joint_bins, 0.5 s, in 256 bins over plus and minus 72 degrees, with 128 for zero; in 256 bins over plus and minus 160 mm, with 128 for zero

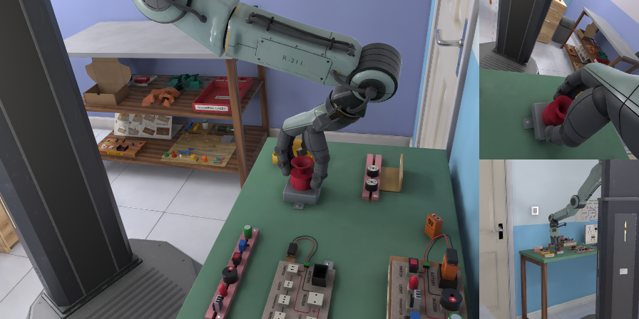R joints -27 40 32 19 -104 -141, 489 261 49, -2 -8 -100, -98 20 0, 51, tips 20 21 149, 30 91 150, 8 91 150, -13 48 80. Torso joints 680. Base. Camera 897 -296 529, -61 58 -53, 73 67 -10

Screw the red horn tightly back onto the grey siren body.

128 128 128 128 128 128 86 128 132 128 128 121 128 128 121 128 128 128 128 128 128 128 128
